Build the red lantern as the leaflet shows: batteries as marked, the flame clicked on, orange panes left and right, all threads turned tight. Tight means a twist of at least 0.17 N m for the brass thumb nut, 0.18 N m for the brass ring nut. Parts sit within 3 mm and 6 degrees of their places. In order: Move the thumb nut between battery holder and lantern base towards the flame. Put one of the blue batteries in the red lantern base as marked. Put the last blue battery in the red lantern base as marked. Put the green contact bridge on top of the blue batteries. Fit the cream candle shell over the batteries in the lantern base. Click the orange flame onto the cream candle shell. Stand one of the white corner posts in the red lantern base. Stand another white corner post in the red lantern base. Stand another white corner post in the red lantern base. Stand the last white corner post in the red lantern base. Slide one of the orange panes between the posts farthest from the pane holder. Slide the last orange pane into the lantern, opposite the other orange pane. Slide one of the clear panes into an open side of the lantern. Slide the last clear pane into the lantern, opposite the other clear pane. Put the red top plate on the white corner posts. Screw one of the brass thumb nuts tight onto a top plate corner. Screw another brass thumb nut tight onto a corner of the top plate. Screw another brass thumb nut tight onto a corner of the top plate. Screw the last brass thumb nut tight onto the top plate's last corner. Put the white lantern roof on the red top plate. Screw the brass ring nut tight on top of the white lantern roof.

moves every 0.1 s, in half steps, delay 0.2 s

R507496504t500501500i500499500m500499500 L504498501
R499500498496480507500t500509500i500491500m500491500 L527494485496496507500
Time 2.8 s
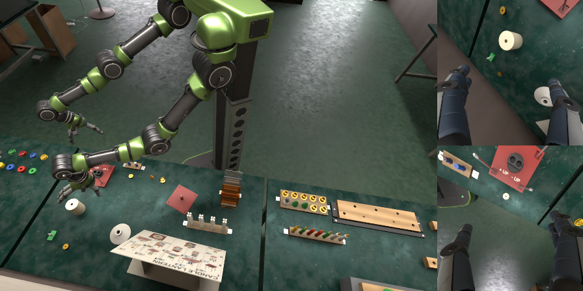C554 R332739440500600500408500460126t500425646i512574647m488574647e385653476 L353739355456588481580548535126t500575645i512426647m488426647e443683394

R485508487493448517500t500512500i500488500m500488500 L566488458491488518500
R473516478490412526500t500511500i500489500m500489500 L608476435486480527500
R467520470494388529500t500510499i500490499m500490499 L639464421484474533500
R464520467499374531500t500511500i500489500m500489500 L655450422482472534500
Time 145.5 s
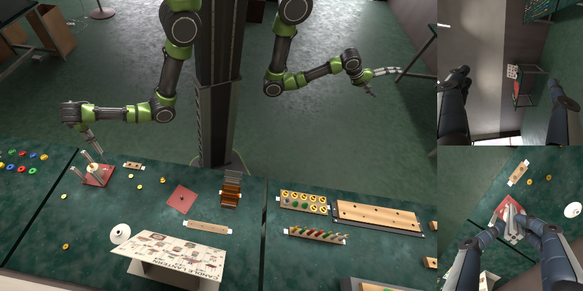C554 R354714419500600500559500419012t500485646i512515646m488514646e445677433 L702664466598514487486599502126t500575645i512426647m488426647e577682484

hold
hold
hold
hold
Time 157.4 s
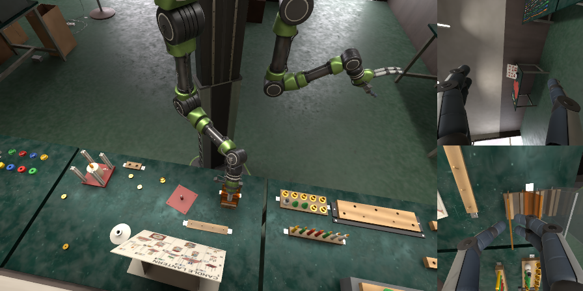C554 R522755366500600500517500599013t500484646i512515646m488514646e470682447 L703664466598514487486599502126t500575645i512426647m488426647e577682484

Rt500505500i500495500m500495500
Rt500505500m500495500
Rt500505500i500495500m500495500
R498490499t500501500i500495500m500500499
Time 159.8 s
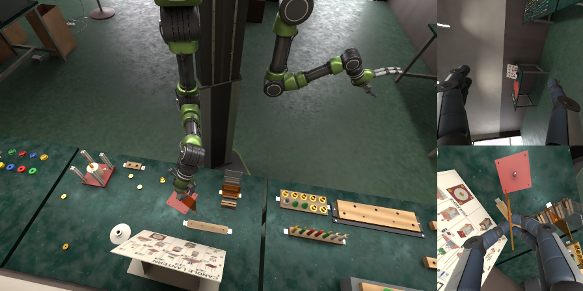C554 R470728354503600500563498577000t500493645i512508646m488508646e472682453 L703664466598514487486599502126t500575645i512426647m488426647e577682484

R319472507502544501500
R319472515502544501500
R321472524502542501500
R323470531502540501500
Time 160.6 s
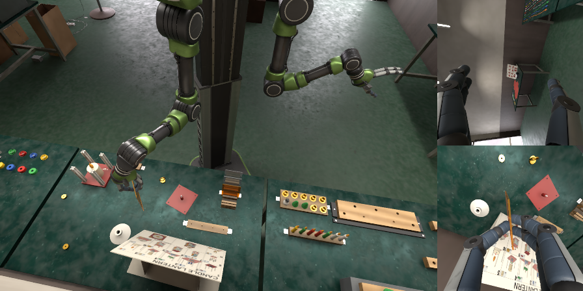C554 R414719357505600499591496541000t500493645i512508646m488508646e471682439 L702664466598514487486599502126t500575645i512426647m488426647e577682484

R333470567502534501500
R336470574502532501500
R340470581502530501500
R342470588502530499500
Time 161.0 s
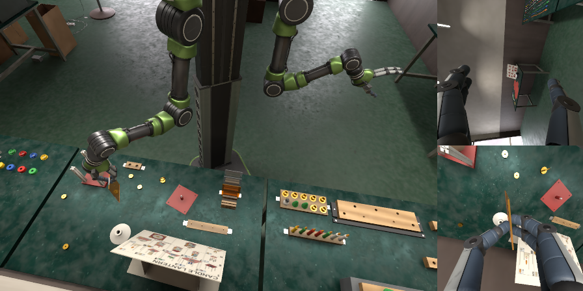C554 R388715366506600499597494523000t500493645i512508646m488508646e461681431 L702664466598514487486599502126t500575645i512426647m488426647e577682484

R347470594502528499500
R351470599502526499500
R354470604502526501500
R359470609502524501500
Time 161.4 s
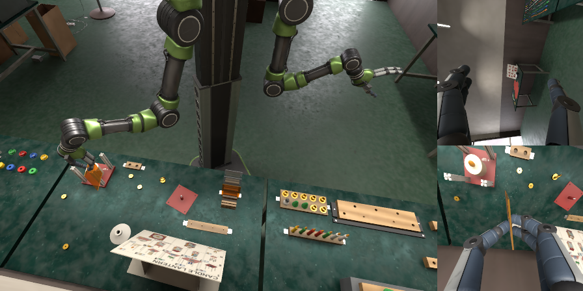C554 R366711377507600499599493509000t500493645i512508646m488508646e448677426 L702664466598514487486599502126t500575645i512426647m488426647e577682484

R361472614502524501500
R370482615501522498500
R380498614501520498500
R404518595502516499500
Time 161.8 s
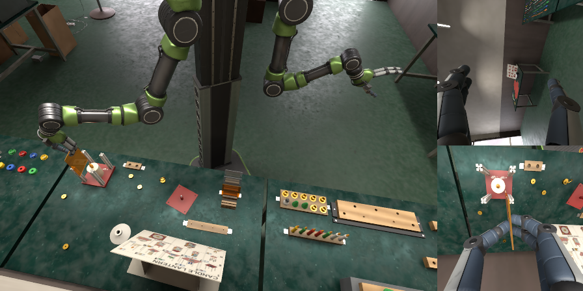C554 R340706396508600499599492493000t500493645i512508646m488508646e433672426 L702664466598514487486599502126t500575645i512426647m488426647e577682484

R434538571502512501500
R463540542
R484530520
hold
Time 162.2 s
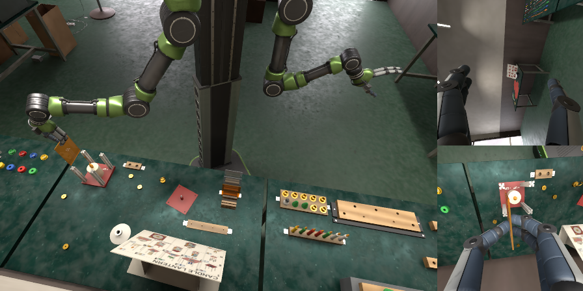C554 R325710410510599498598490485000t500493645i512508646m488508646e420665429 L702663466598514487486599502126t500575645i512426647m488426647e577682484

hold
hold
hold
hold
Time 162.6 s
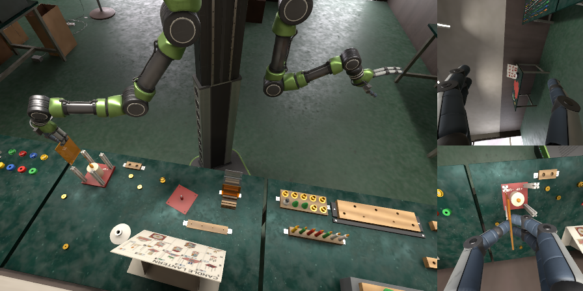C554 R324712411509600499598491484000t500493645i512508646m488508646e419664430 L702664466598514487486599502126t500575645i512426647m488426647e577682484

hold
hold
R504496501
R506496502
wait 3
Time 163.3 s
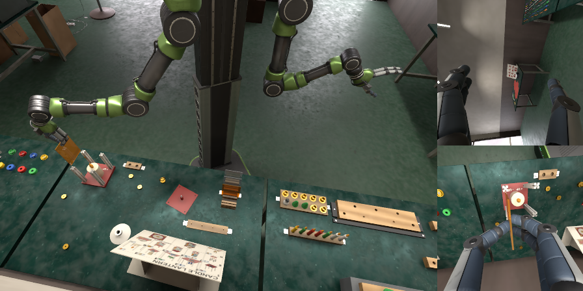C554 R324712411509600499598491484000t500493645i512508646m488508646e420665430 L702664466598514487486599502126t500575645i512426647m488426647e577682484

hold
hold
Rt500517491
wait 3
R502500501
R502504501
R502508501
R502510501
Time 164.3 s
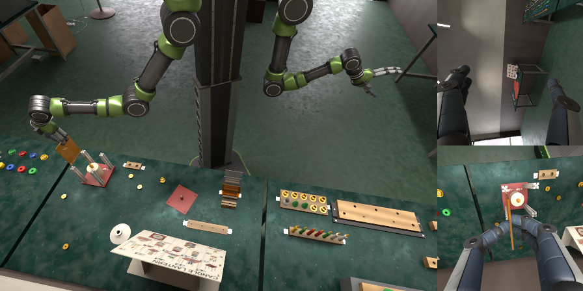C554 R324713411509600499598491484000t500493645i512508646m488507646e420665430 L702664466598514487486599502126t500575645i512426647m488426647e577682484

R502512501
R502512501
R502512501
R502512501
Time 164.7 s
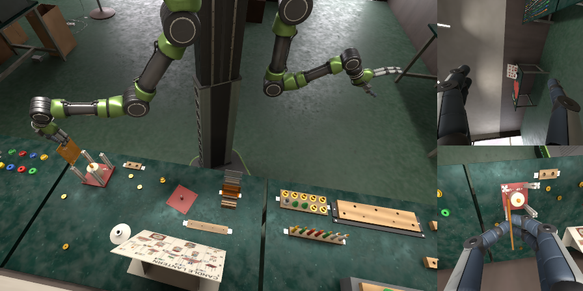C554 R324714411509600499598491484000t500493645i512508646m488507646e420665430 L702664466598514487486599502126t500575645i512426647m488426647e577682484

R502512501
R501514502
R501512502
hold
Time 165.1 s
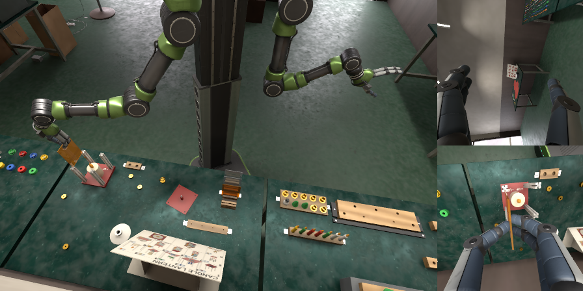C554 R324717411509600499598491484000t500493645i512508646m488507646e420665430 L702664466598514487486599502126t500575645i512426647m488426647e577682484

hold
hold
hold
R502518501
R502542501
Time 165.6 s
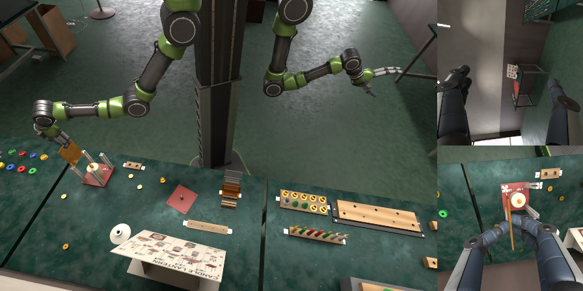C554 R324718411509600499598491484000t500493645i512508646m488507646e420665430 L702664466598514487486599502126t500575645i512426647m488426647e577682484

R502572501
R501594502499502502500
R501612502
R501618502
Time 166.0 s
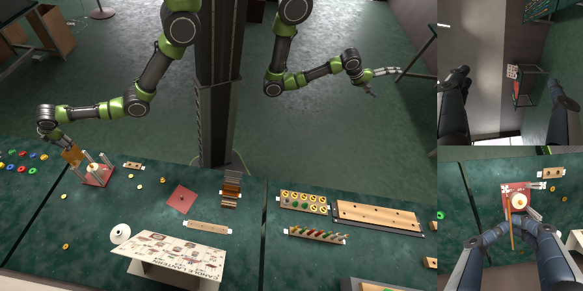C554 R324726411509600499598491484000t500493645i512508646m488507646e420665430 L702664466598514487486599502126t500575645i512426647m488426647e577682484

R501610502
R504594501
R504572501
R504552501
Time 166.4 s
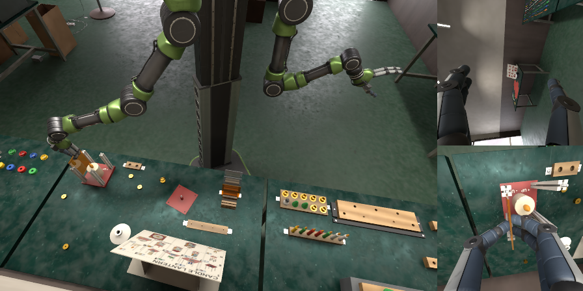C554 R324744411509600499598491483000t500493645i512508646m488507646e418663429 L702664466598514487486599502126t500575645i512426647m488426647e577682484

R502532501
hold
hold
hold
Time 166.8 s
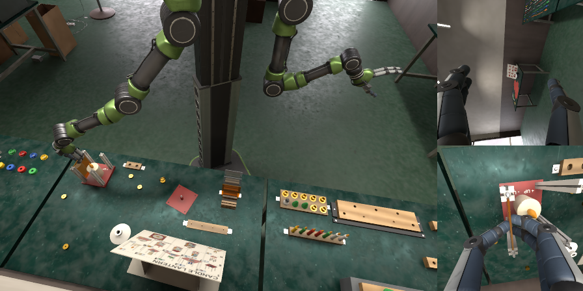C554 R324752411509600498598491483000t500493645i512508646m488507646e413659428 L702664466598514487486599502126t500575645i512426647m488426647e577682484

hold
Rt500516492i500483492m500483492
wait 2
Rt500509496i500491496m500491496
Rt500501500i500501500m500500501
Rt500499500i500502500m500502500
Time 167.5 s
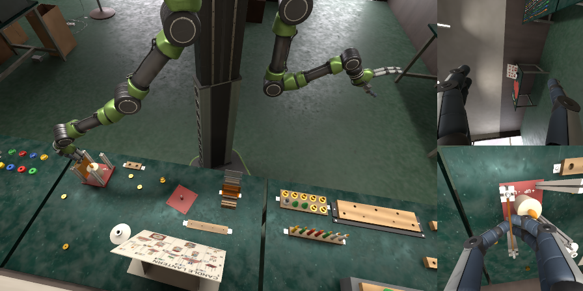C554 R324752411508600498598492483000t500493645i512507646m488507646e413659428 L702664466598514487486599502126t500575645i512426647m488426647e577682484

Rt500498500i500503500m500503500
Rt500496499i500503499m500503499
Rt500493500i500505500m500505500
Rt500493500
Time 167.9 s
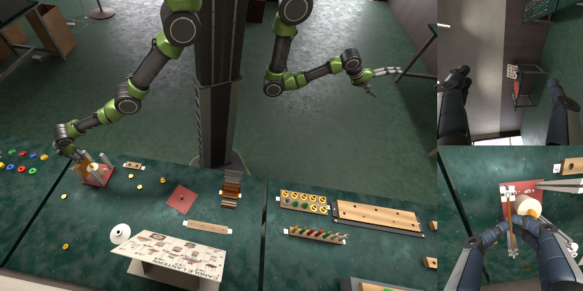C554 R325753411508600498598492483001t500491645i512510646m488510647e413659428 L702664466598514487486599502126t500575645i512426647m488426647e577682484

Rt500495501
hold
Rm500501500
R501490502
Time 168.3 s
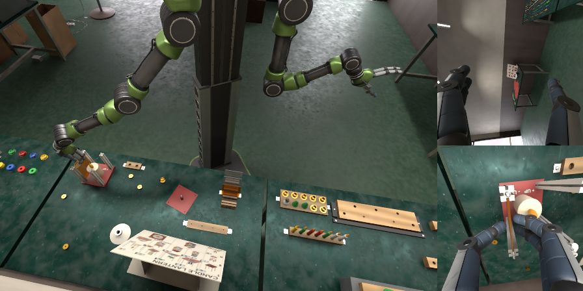C554 R324753411508600498598492483013t500484645i512514646m488514647e413659428 L702664466598514487486599502126t500575645i512426647m488426647e577682484

R501474502
R504458499
R508444494498498499500
R529438477498496499500
R560436451500492500500
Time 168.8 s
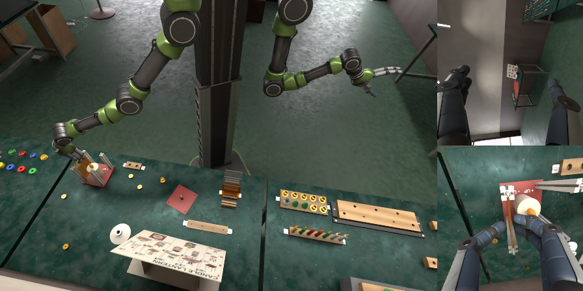C554 R324750411508600498598492483014t500484646i512515646m488515647e415661429 L702664466598514487486599502126t500575645i512426647m488426647e577682484

R595448423500486500500
R621464403499484502500
R638482396499480502500
R648492397498480501500
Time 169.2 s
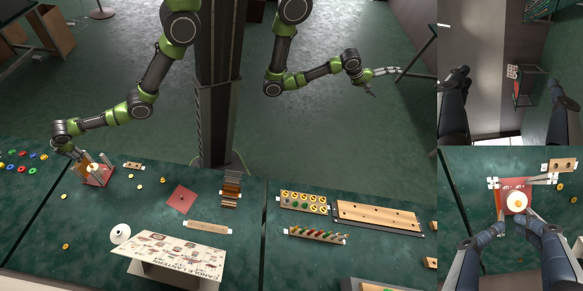C554 R331741405508600498599492487014t500484646i512515646m488515647e426668428 L702664466598514487486599502126t500575645i512426647m488426647e577682484

R653498400498478501500
R656500405498476501500
R659500410498474501500
R661500415498474499500
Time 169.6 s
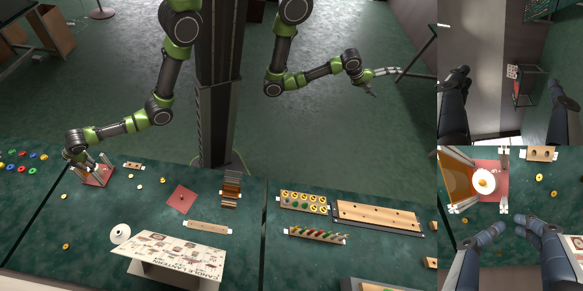C554 R353738388506600499600494497014t500484646i512515646m488515647e444676428 L702664466598514487486599502126t500575645i512426647m488426647e577682484

R666502422498472499500
R668502429498470499500
R672502437498470501500
R672502443498468501500
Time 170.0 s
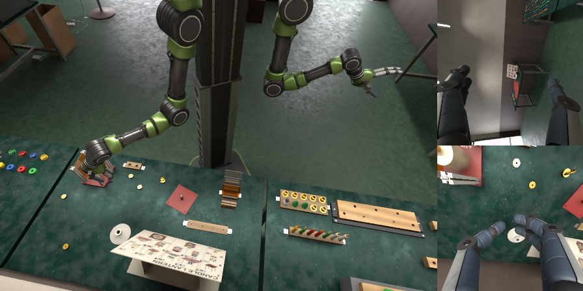C554 R375738376505600499599495510014t500484646i512515646m488515647e459681432 L702664466598514487486599502126t500575645i512426647m488426647e577682484

R676502452498466501500
R676502461498464501500
R680502468498462499500
R680502474498460499500
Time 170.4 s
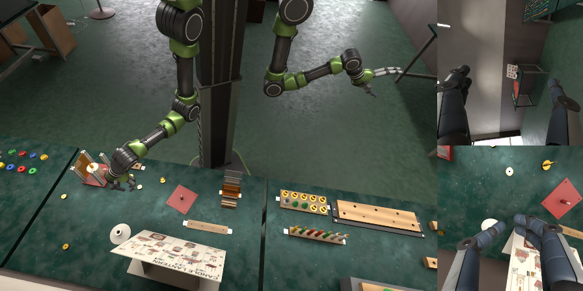C554 R402739365504600499596496526014t500484646i512515646m488515647e471682440 L702664466598514487486599502126t500575645i512426647m488426647e577682484

R682502483498458499500
R681502491498456499500
R681502500498454499500
R681502508498452499500
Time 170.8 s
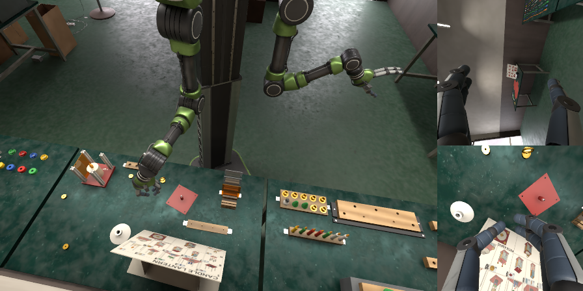C554 R434739360503600499588498548014t500484646i512515646m488515647e475682450 L702664466598514487486599502126t500575645i512426647m488426647e577682484

R681502514498450499500
R681502522500448500500
R681502529500446500500
R679502536500446500500
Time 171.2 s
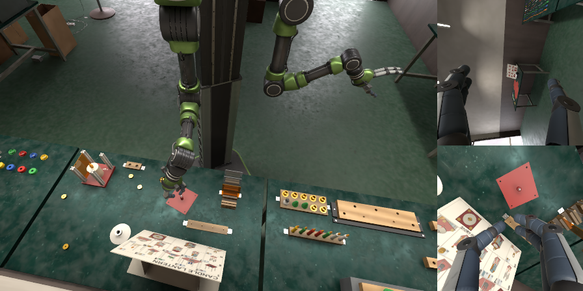C554 R463739360501600499573499568014t500484646i512515646m488515647e473681459 L702664466598514487486599502126t500575645i512426647m488426647e577682484

R677502542500446500500
R678502548501446498500
R672506553501446498500
R663512557501448498500
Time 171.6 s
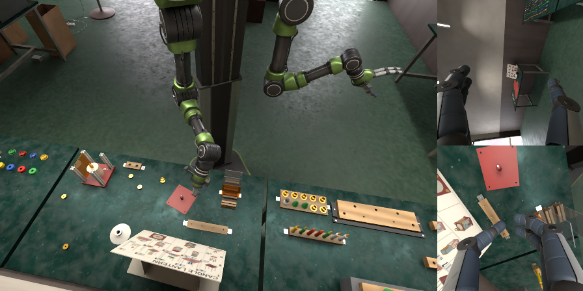C554 R491739365500600499550501586014t500484646i512515646m488515647e466680460 L702664466598514487486599502126t500575645i512426647m488426647e577682484

R637524552502456499500
R601538539502468499500
R562540524501480498500
R532530513
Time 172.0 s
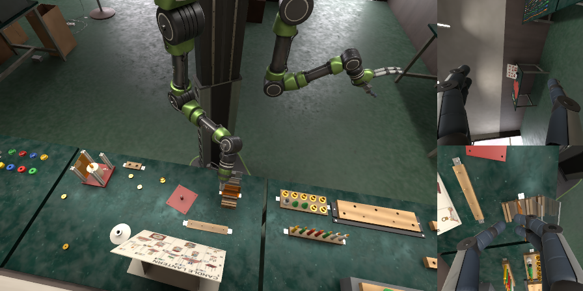C554 R514740372499600499527501596014t500484646i512515646m488515647e463681454 L703664466598514487486599502126t500575645i512426647m488426647e577682484

hold
R503504503501498498500
hold
hold
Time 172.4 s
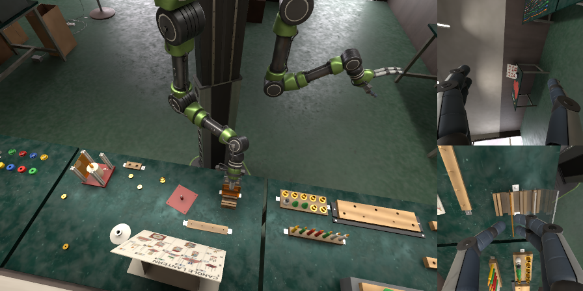C554 R525746376500600500516501599014t500484646i512515646m488515647e464681451 L703664466598514487486599502126t500575645i512426647m488426647e577682484

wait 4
R496500501
hold
hold
hold
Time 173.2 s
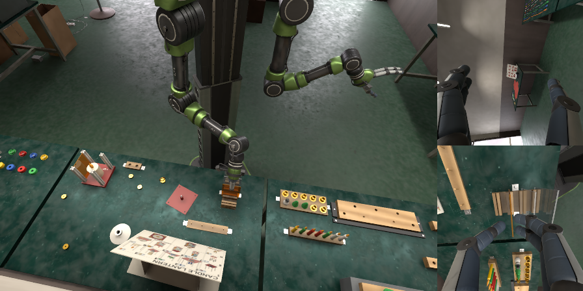C554 R525746376500600500516500599014t500484646i512515646m488515647e464681451 L703664466598514487486599502126t500575645i512426647m488426647e577682484

R497512503500502500500
R496526505500504500500
R498534506
R499536504
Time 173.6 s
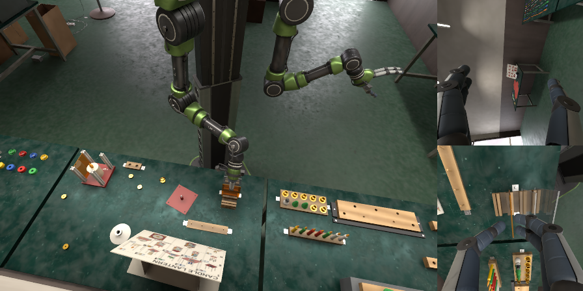C554 R524747376500600500516500599014t500484646i512515646m488515647e464681452 L703664466598514487486599502126t500575645i512426647m488426647e577682484

R499534502
R498530501
R498522501
hold
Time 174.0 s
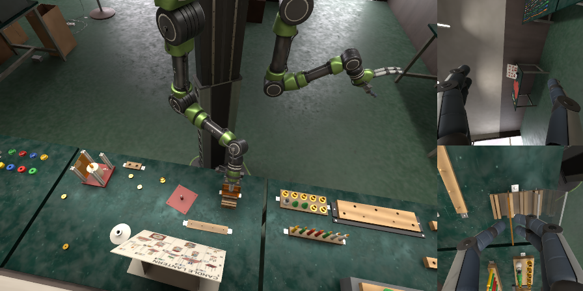C554 R524753377500600500518500598014t500484646i512515646m488515647e464682451 L703664466598514487486599502126t500575645i512426647m488426647e577682484

hold
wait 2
Rt500505500i500496500m500495500
hold
Rt500505500m500495500
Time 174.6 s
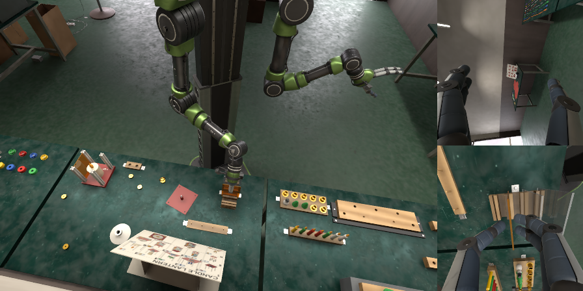C554 R524755377500600500517500598014t500484646i512515646m488515647e465682451 L703664466598514487486599502126t500575645i512426647m488426647e577682484

Rt500506500i500496500m500495500
Rt500505500i500496500m500495500
Rt500505500m500495500
R498490501t500501499i500496500m500499499
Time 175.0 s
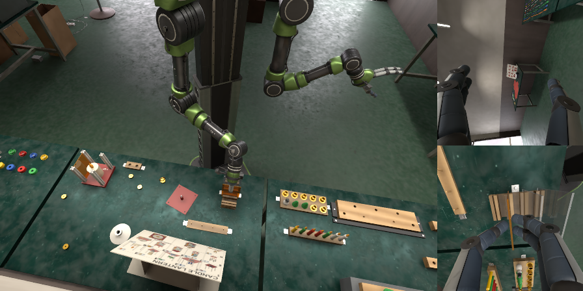C554 R524755377500600500517500598004t500489646i512511646m488510647e465682451 L703664466598514487486599502126t500575645i512426647m488426647e577682484

R498476501t500505498i500498499m500496498
R498460501t500513493i500492496m500490495
R498452501t500520489i500487493m500484493
R499448502t500521488i500485492m500483492
